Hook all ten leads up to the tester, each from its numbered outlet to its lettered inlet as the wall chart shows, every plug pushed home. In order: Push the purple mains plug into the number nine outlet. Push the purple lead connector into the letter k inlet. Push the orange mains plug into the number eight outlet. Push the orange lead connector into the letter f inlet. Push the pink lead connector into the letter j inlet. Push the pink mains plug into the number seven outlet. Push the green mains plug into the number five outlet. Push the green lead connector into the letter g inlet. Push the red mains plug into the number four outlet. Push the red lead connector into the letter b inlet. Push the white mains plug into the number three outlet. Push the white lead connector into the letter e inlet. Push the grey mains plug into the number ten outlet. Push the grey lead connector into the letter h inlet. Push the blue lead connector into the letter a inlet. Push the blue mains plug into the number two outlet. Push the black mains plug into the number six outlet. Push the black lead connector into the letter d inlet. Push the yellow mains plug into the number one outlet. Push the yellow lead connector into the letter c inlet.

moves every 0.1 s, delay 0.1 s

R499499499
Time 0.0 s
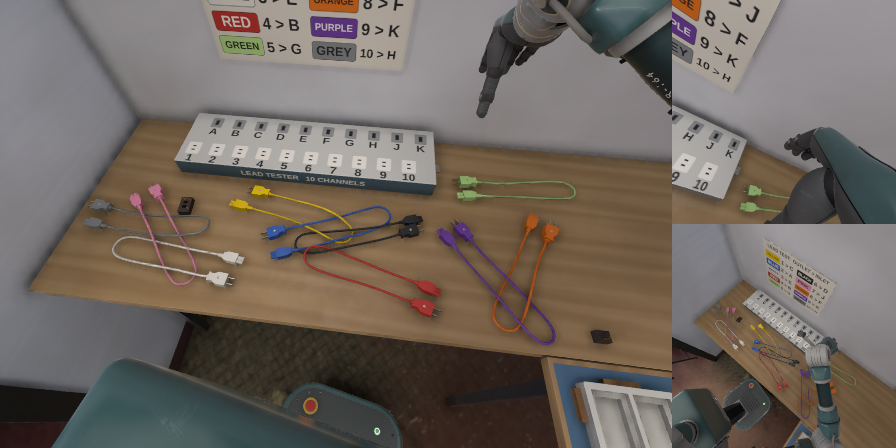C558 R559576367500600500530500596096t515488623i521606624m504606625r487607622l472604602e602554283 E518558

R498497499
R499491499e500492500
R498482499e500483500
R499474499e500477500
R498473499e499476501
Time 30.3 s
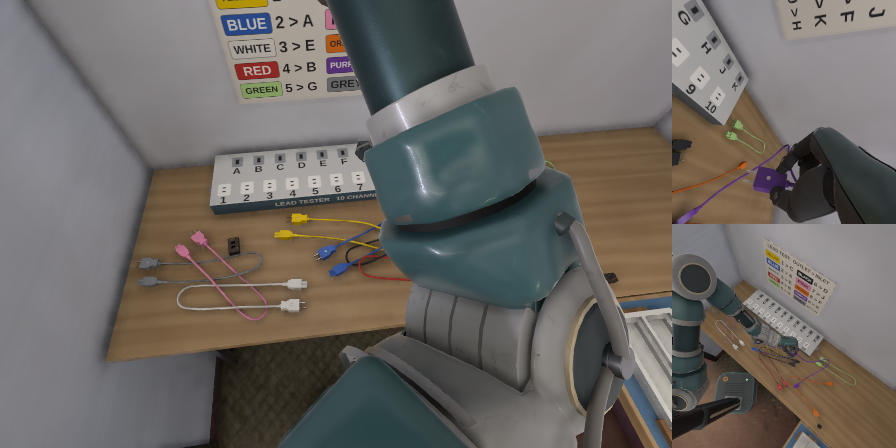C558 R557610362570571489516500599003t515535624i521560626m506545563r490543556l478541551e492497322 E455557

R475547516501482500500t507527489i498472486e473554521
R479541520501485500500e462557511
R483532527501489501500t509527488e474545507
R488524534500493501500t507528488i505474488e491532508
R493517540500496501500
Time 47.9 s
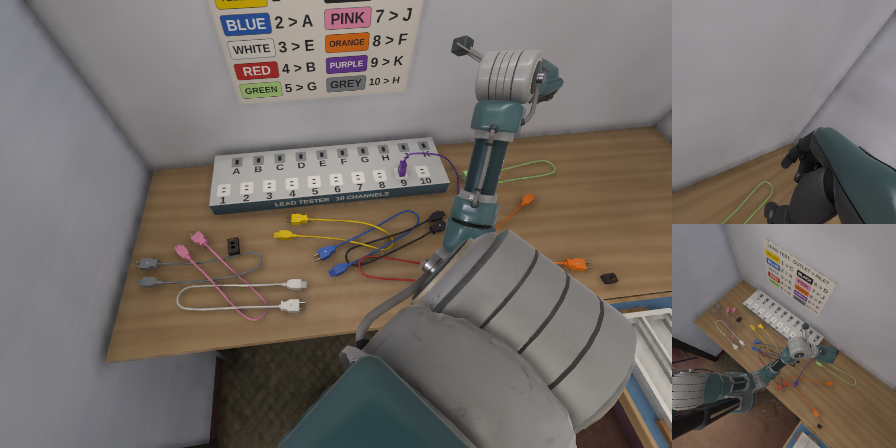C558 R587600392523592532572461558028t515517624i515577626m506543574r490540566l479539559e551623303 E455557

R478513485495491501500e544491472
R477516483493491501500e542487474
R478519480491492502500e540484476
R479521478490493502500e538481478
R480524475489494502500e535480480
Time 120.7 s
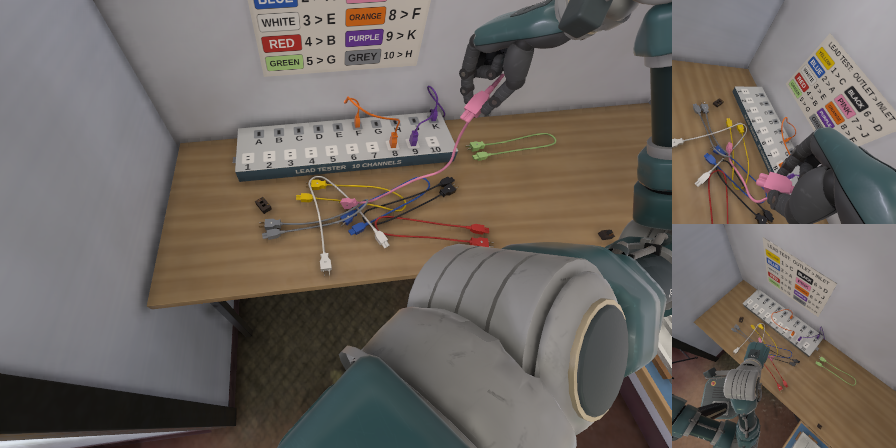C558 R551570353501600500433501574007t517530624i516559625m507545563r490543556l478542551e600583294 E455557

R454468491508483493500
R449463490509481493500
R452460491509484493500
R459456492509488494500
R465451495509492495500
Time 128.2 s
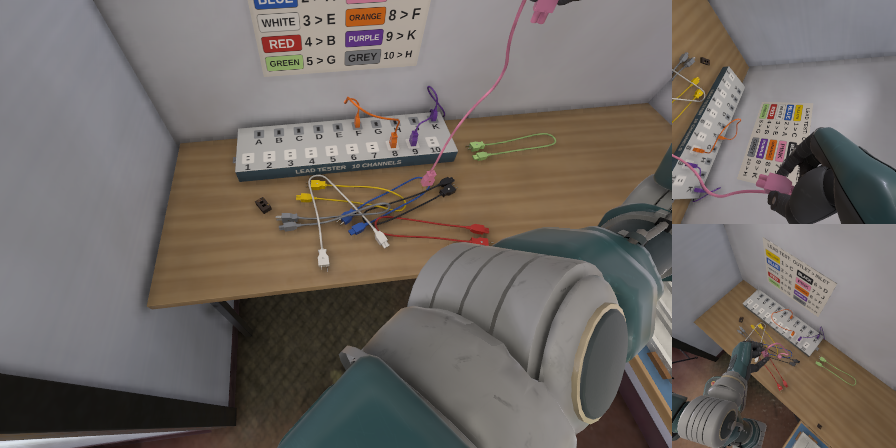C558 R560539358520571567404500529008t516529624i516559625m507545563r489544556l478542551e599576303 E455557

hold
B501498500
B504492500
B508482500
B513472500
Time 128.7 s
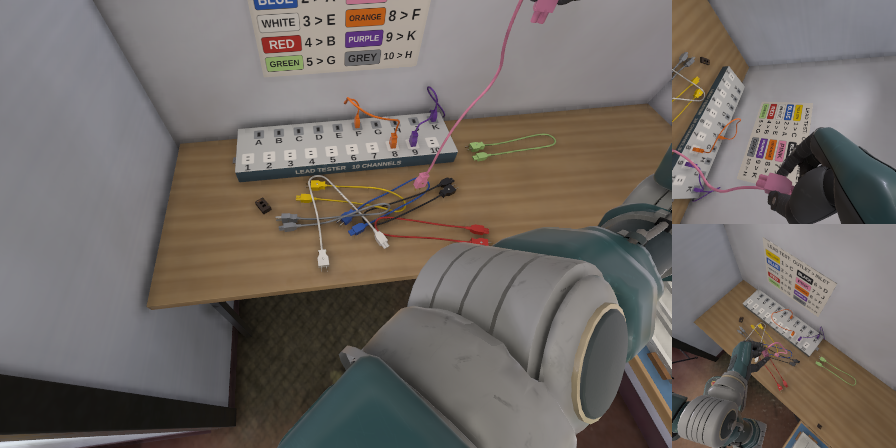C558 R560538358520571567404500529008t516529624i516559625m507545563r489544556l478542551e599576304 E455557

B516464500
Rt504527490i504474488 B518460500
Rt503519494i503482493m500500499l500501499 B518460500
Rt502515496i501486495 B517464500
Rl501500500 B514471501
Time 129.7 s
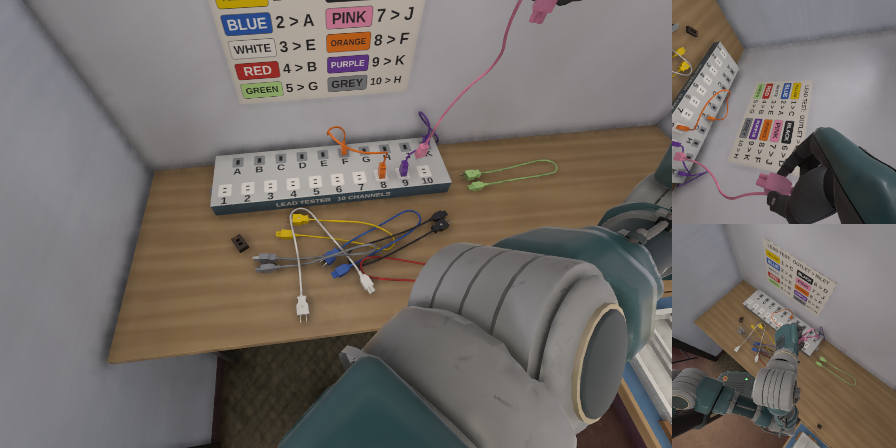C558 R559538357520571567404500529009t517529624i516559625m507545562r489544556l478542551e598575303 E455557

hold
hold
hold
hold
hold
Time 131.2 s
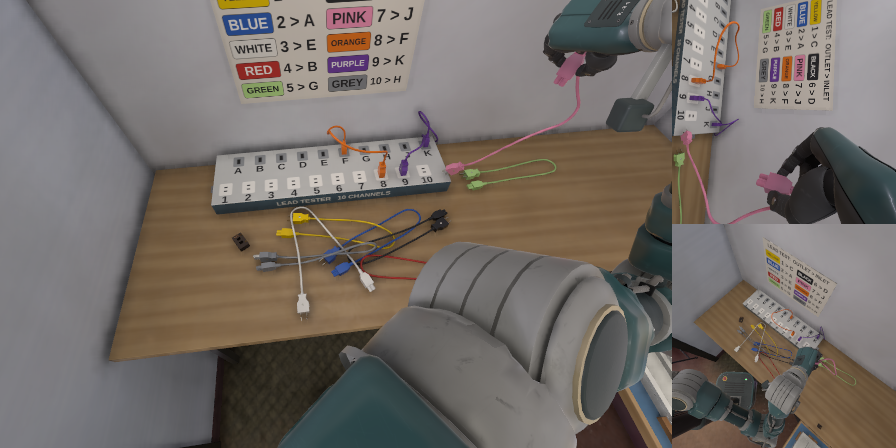C558 R582565364548572550428500570008t516529624i516559625m507545563r489544556l478542551e598594284 E455557

R470547537501515501500
R467547538500515501500e498495520
R466548538500516500500
R465548538501516500500
R466548538501516501500
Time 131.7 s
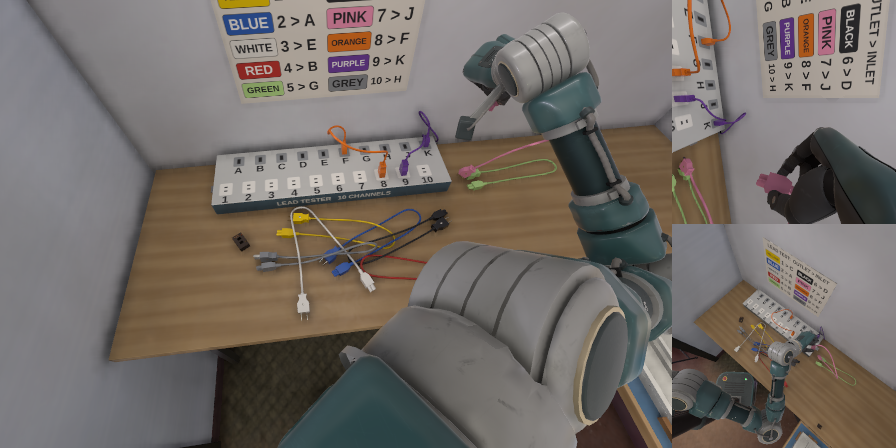C558 R569589382561572534451501587007t517530624i516559625m507545563r489544556l478542551e596594290 E455557

R467548538500515501500
R469548538500515501500
R473547538501513500500
R478545537501511500500
R483544536501508500500
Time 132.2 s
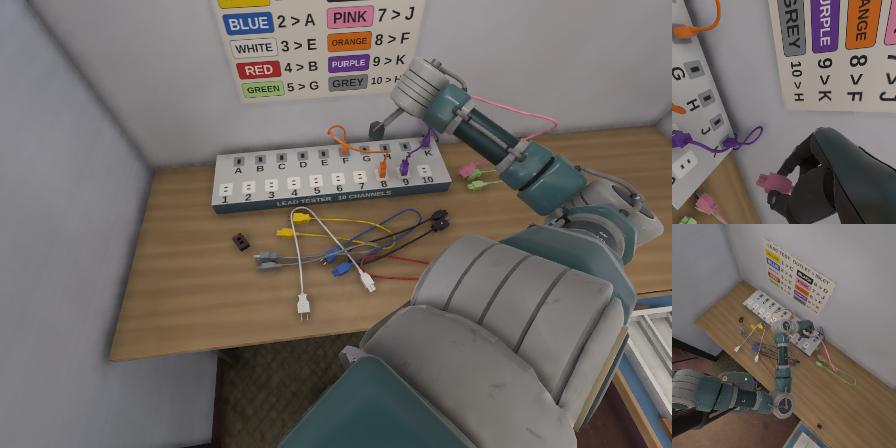C558 R554615400568571516476500597007t517530624i516559625m507545563r489544556l478542551e587588312 E455557

R487542535501506501500
R490540532
R493537528501502501500
R496533522
R498530517
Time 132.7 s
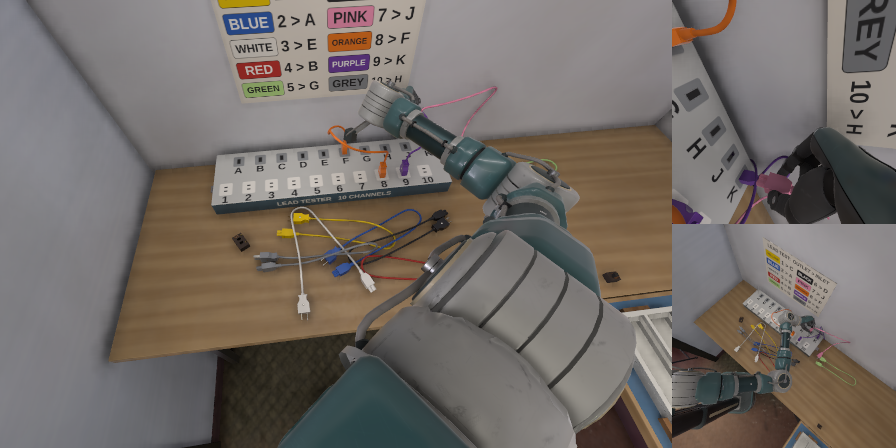C558 R547637417569571510486500599007t516530624i516559625m507545563r489544556l478542551e570595324 E455557

R500527512
R500523507
R500514503t502532486
Rt501525491i505475489
Rt500516495i503483493m500500499
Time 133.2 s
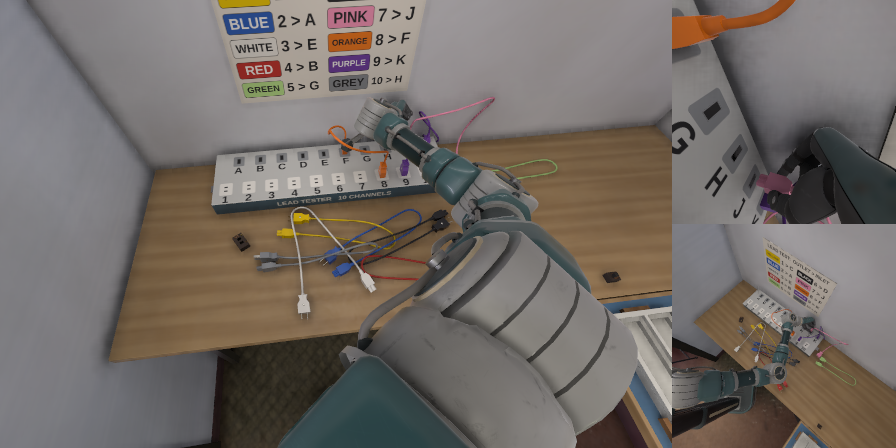C558 R546650423569571510486500599007t516530624i516559625m507545563r489544556l478542551e561600325 E455557

Rt500514496i503485495
hold
hold
R501498498
R501498497
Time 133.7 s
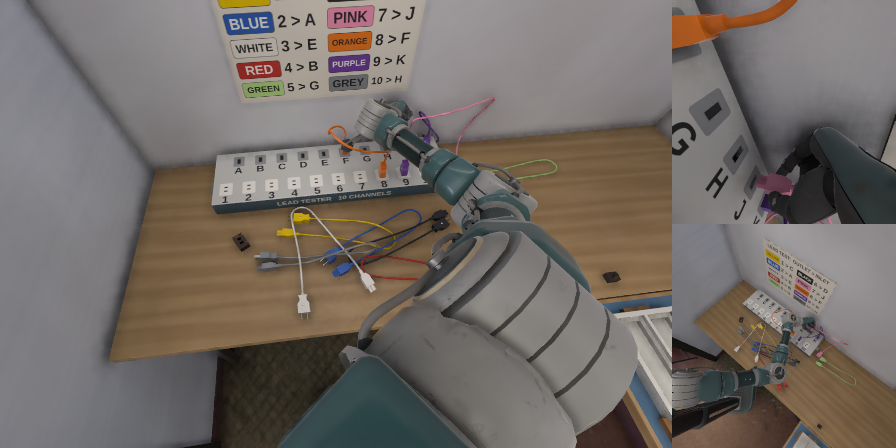C558 R546650423569571510486499599008t515529624i517559626m507545562r489544556l478542551e561600325 E455557

R501498497
hold
hold
hold
R500500499500500499500
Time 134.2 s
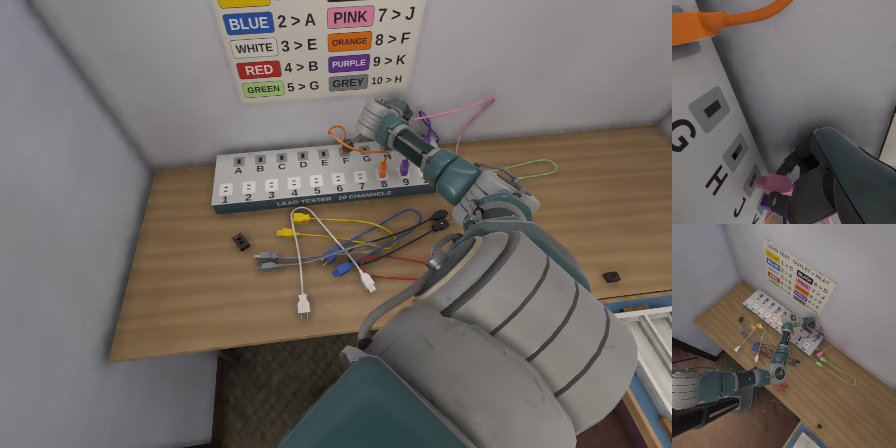C558 R547650423569571510486499599008t515529624i517559626m507545562r489544556l478542551e562600325 E455557

R500503499504502495500
R500506498508503491500t502515496m500500501
R499505498506502493500t503516495i502483493
Rt503515496i502485494
hold
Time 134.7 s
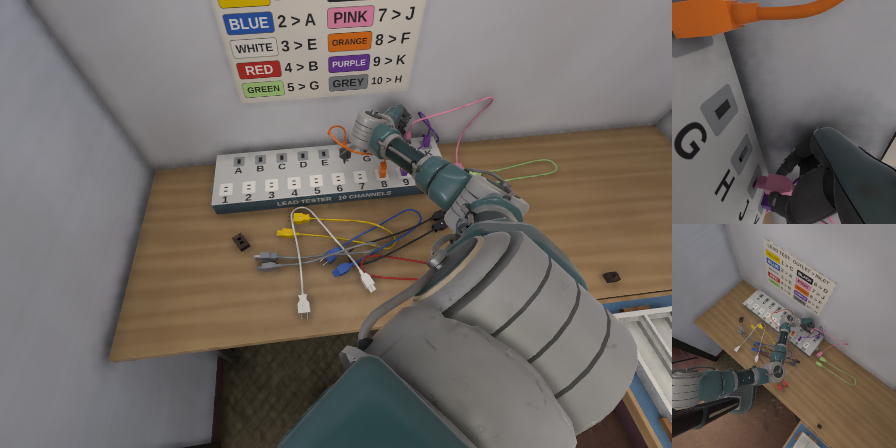C558 R547652423575564513488493599008t515529624i517559626m507545562r489544556l478542551e559602324 E455557

hold
hold
hold
R499500498501500496500
R499501498501500493500
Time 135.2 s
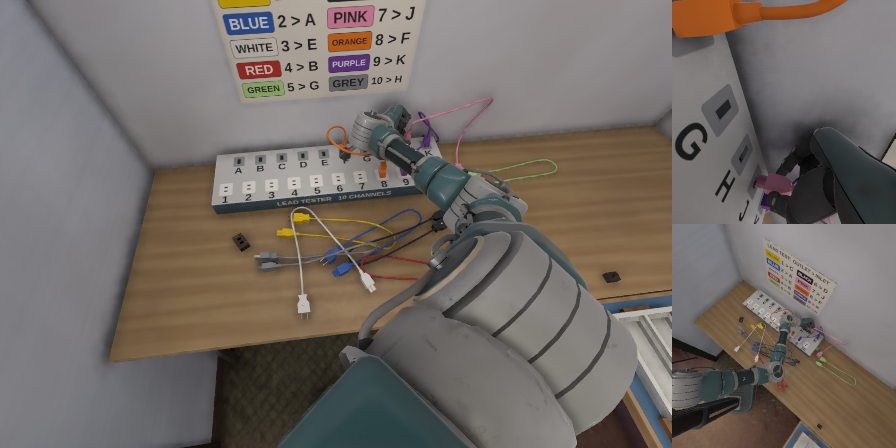C558 R547652423576564513488493599008t516529624i517559625m507545563r489544556l478542551e558602324 E455557

R499502498501500494500
R500500499
R500502498
R500503498
R500506498
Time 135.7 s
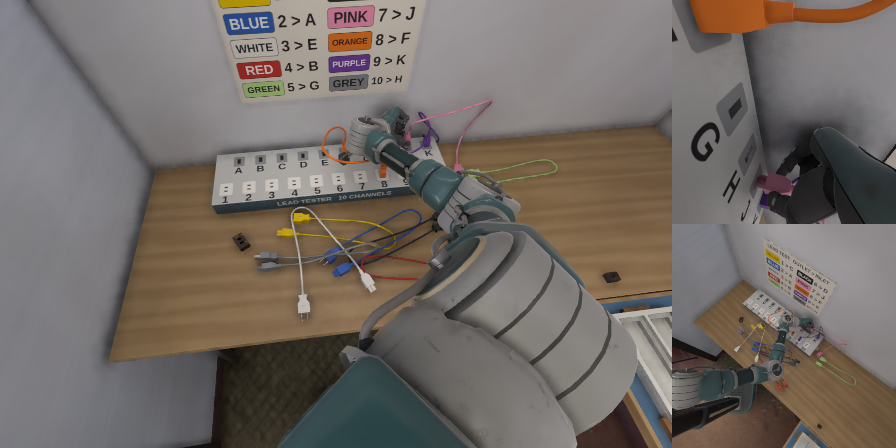C558 R547653423580558514488493599008t516529624i517559625m507545563r489544556l478542551e556604325 E455557

R500508499
Rt503517495i501484494
R500504498t504520493i502481492
Rt505524492i503478491
Rt506527490i505475489
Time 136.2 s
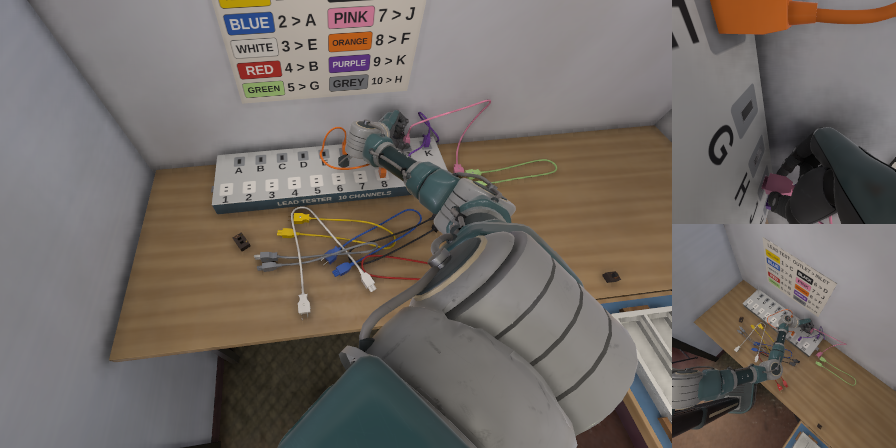C558 R547655423580558514488492599008t515529624i516559625m507545563r489544556l478542551e555604325 E455557

Rt506529488i505472486
R501501499499500502500t507536483i507466481
R502501499499499509500t507538481i508464479
R502501499498499514500t508538481i508463478
R502503498499499511500
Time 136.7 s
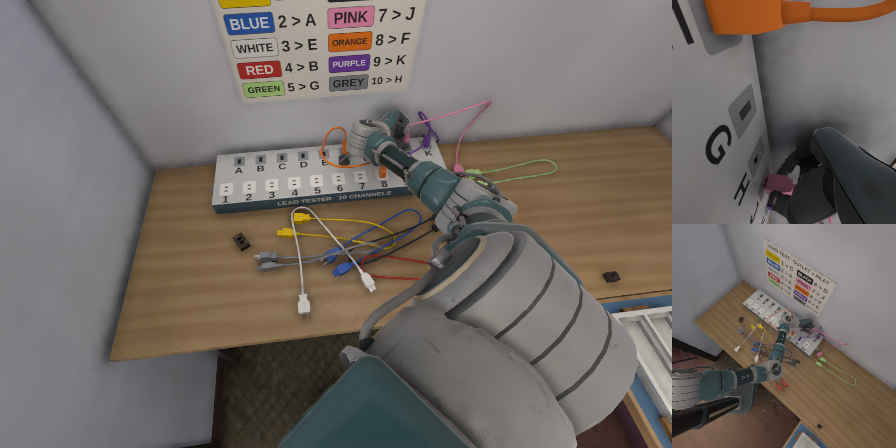C558 R547655423577562514488493599007t514530624i516559625m507545563r489544556l478542551e557604325 E455557

R501505498
R500507498
R500508497
R501508496
R501508494499500501500
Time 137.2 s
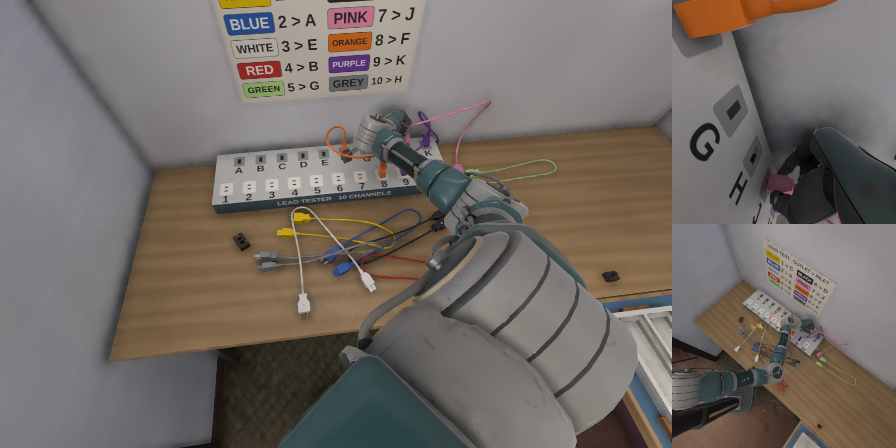C558 R547656424571569514488492599007t514531623i516560625m507545563r489544556l478542551e559603324 E455557

R501505493
R501504493
R500504493t509535483
hold
hold
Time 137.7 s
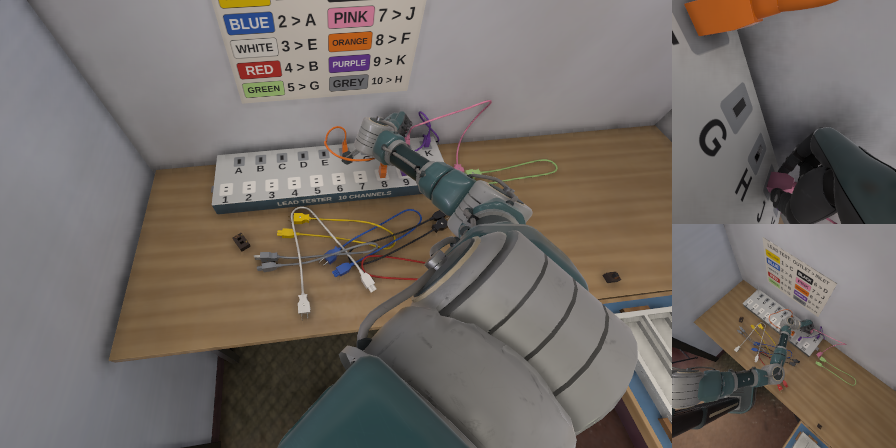C558 R547656422571569514487492599005t515533623i515562626m507545563r489544556l478542551e560604322 E455557

R500503495t508531486i509461479
R500501496t504516495i504479493
R500498498500500500500t500499500i500499500
R500497499i500501500
R500497501t500499499i499502499
Rt500499499
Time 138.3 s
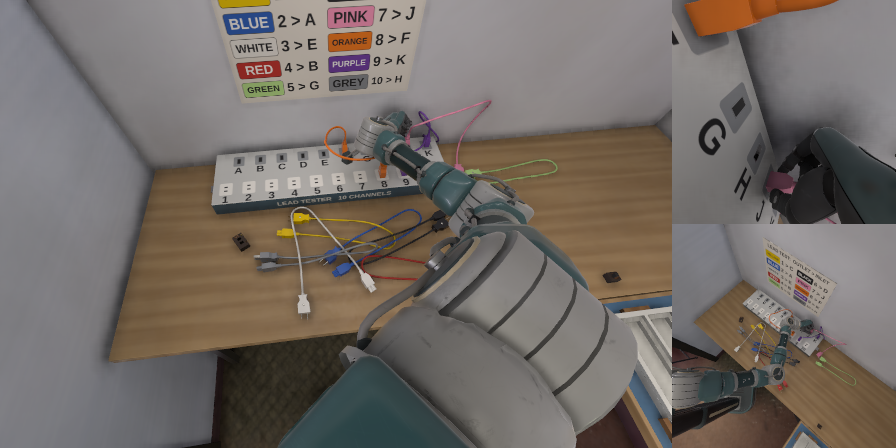C558 R547656422571569515487492599008t515531623i515564626m507545563r489544556l478542551e561603322 E455557

Rt500498500i500503500
Rt500492501i500508500m500500503r500499502l500499501
Rt500489501m500499506r501497504l501498505
Rt500492501m499499508r500498507l500498504
Rt500497501m499499508r500499504l501498506
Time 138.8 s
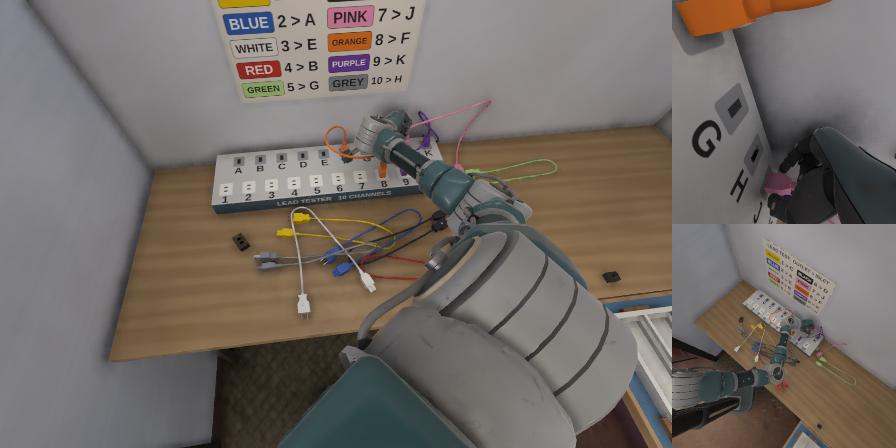C558 R547656423571569515487492599019t515524624i515571625m507545565r490542557l478541552e560603323 E455557

R499497498t500498500i500502500r500500502
R492488496500500501500t500497500i500505500r500500502l501500504
R486478494500500502500i500504500m500500502
R484471490499499507500r500500502
R488470486498499512500r500500502l500500501
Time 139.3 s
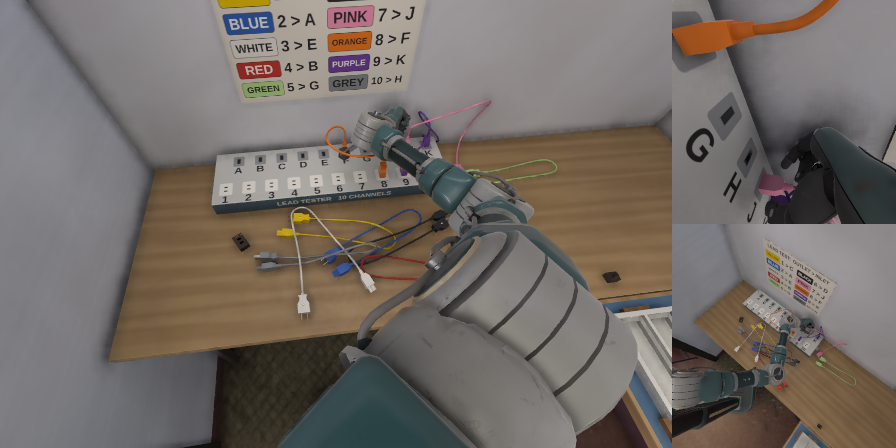C558 R544652422570570514487492599027t515518624i515576625m506544573r490541563l479539559e561603323 E455557

R494470482498499517500e528485493
R497470478498498520500
R500469473498498519500r500499501
R501469467498499516500
R503470459499500510500
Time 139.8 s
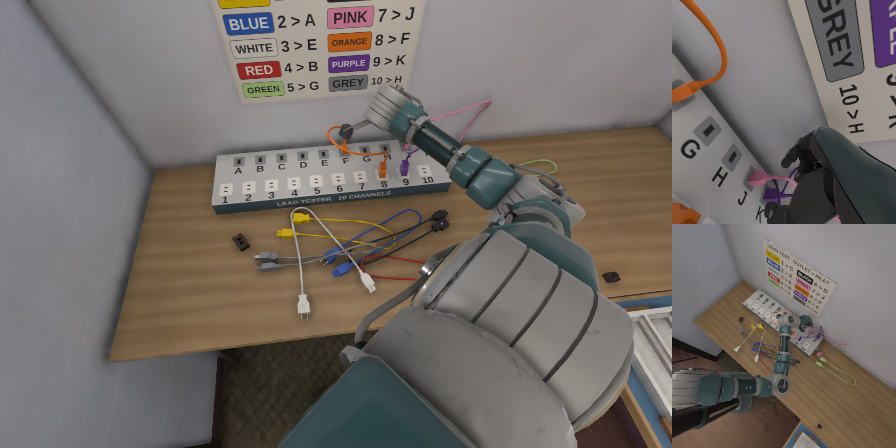C558 R540637412546588513487492599028t515517624i515577625m506544574r490541565l478539560e575596318 E455557

R504472456499500504500
R503482469499500501500
hold
R501500498
hold
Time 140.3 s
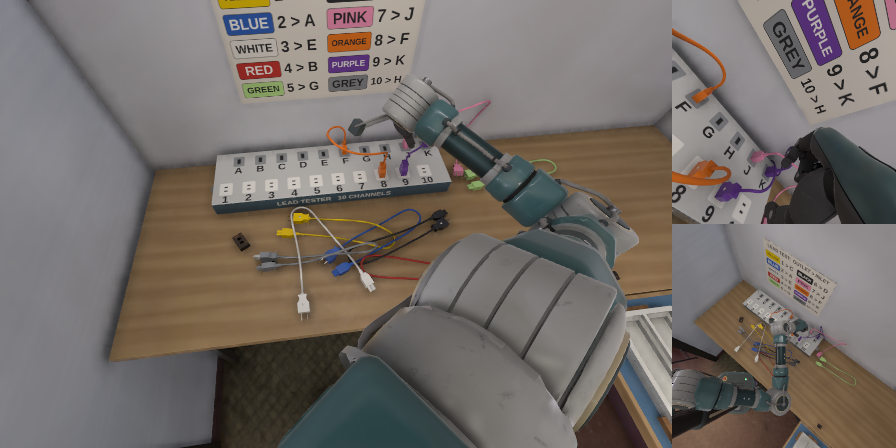C558 R541626397538592512487492599028t515517624i515577625m506544574r490540566l478539560e585594310 E455557

hold
hold
hold
R499500499
hold
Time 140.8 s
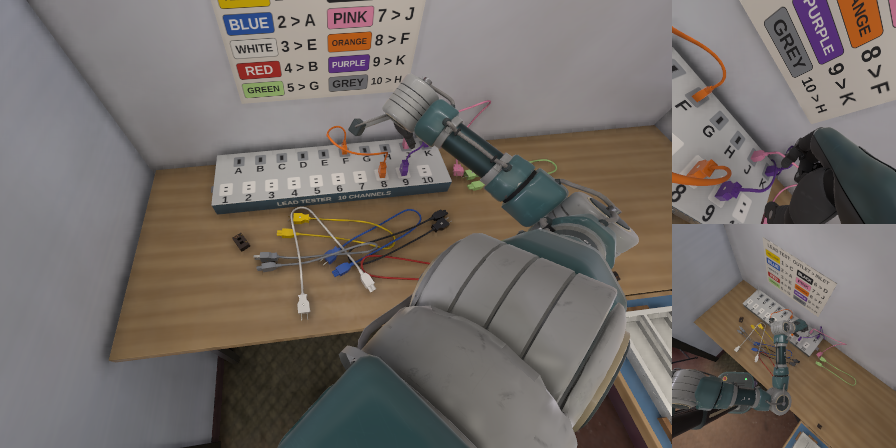C558 R541627397538592512487493599028t515517624i515577625m506544574r490540566l478539560e585594309 E455557

hold
hold
R511482485500494499500t501503500i500497500
R522465472500488497500t501512498i501488498m500500498r500500499l501500498
R530457465500484496500t500503500i500497500m501500500r500500501l501500500
R532462466500483496500t501513498i501488498m500500498r500500499l500500498
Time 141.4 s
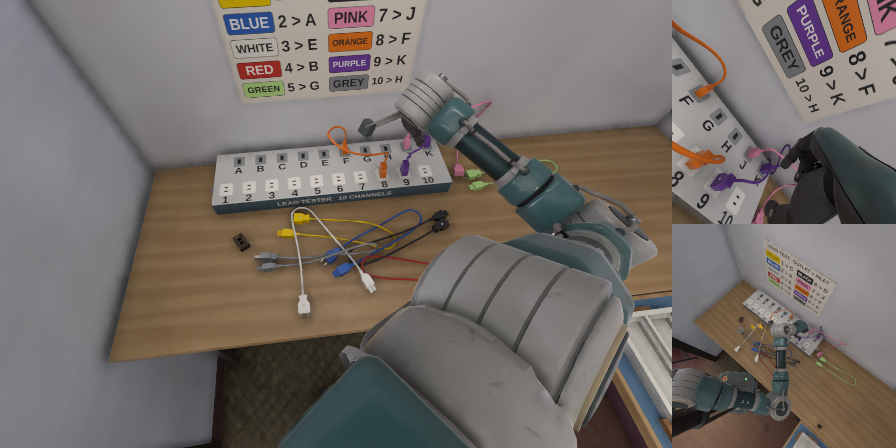C558 R545620392538591515479493597023t515521624i516574625m506544574r490540565l479539559e590593303 E455557

R535473469500481495500t500495501i499505501m500500501r500500501l500500501
R538485471501479494500
R539501474501478494500
R539513478501478494500e505506446
R536527487502479495500e497511457
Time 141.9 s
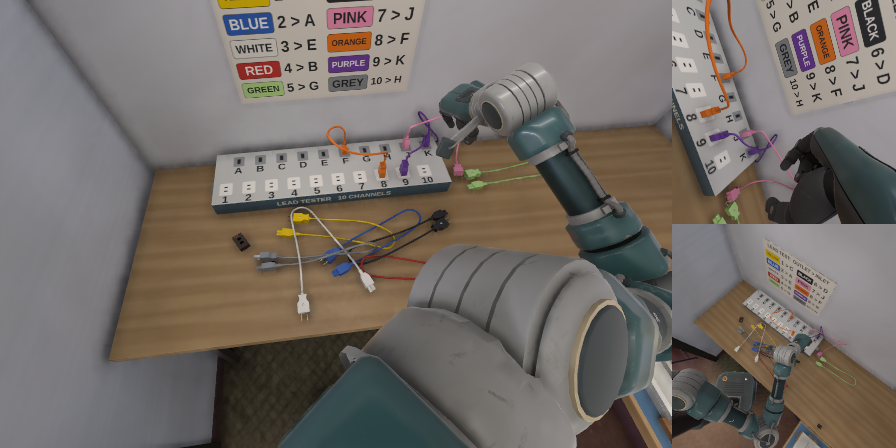C558 R564609378538588529446495584023t515521624i515574625m506544574r490540566l479539560e599594278 E455557

R531536497502481496500e496508470
R525543510502484496500
R520546520502486496500
R514546530501489497500
R510542538501490498500
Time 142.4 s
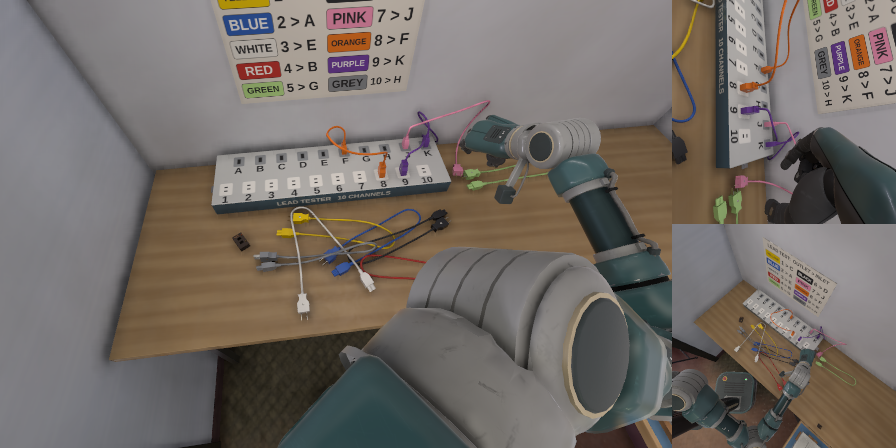C558 R579628380532584543422498562024t515520624i515574626m506544574r490540566l479539560e598597266 E455557

R507538544501491498500
R506535547502492498500
R505532549502492498500
R505528546502493498500
R503517530501495498500
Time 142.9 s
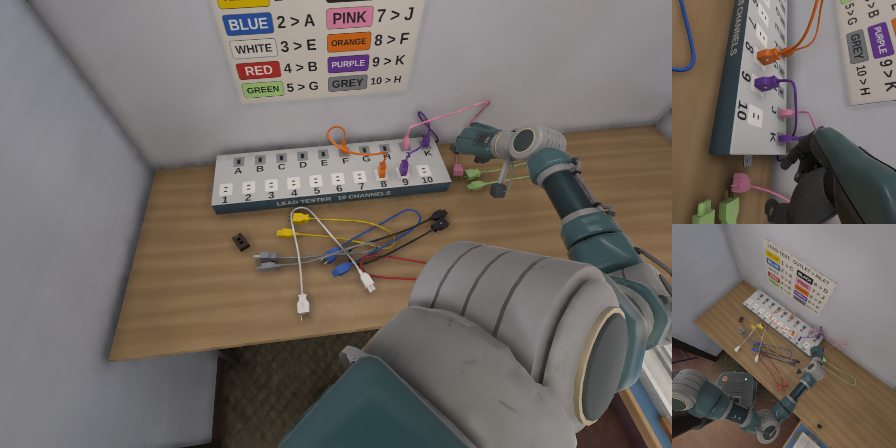C558 R583648402527583549413499549024t515520624i515574626m506544574r490540566l479539560e593599287 E455557

hold
hold
hold
hold
hold
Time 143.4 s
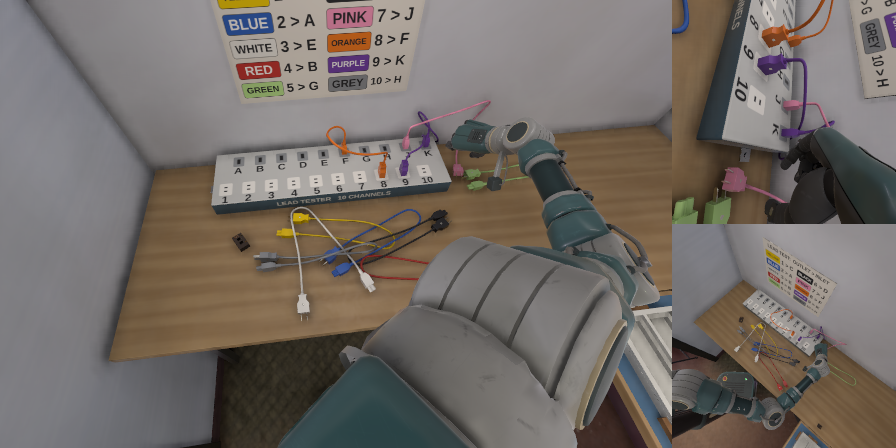C558 R584653410526582551411500545024t515520624i515574626m506544574r490540566l479539560e589599296 E455557

R498500500
R498500500
R498499500
hold
R499499499
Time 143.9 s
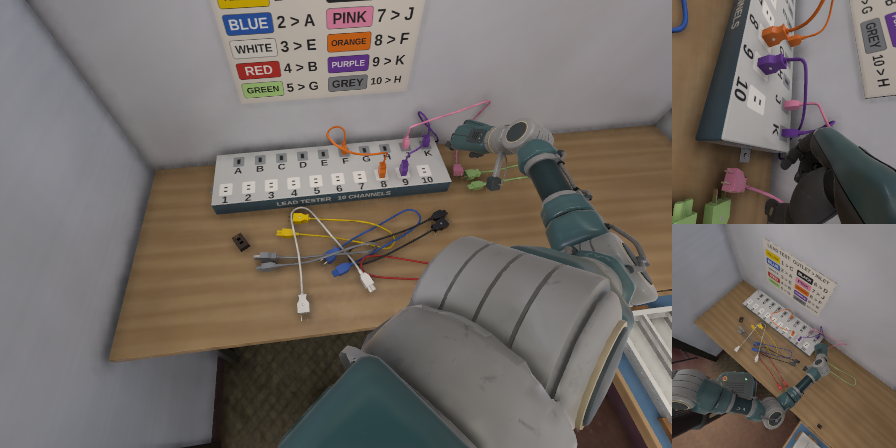C558 R584653410526582551411500545024t515520624i515574626m506544574r490540566l479539560e589599296 E455557

hold
R500506499t500505500i500495500
R502518501500498500500
R503528501t500505500i500495500
R503529501500497500500t500509498i501491498m500500499r500500499l500500499
R502526498t500501500i500498500m500500501r500501500l501500500
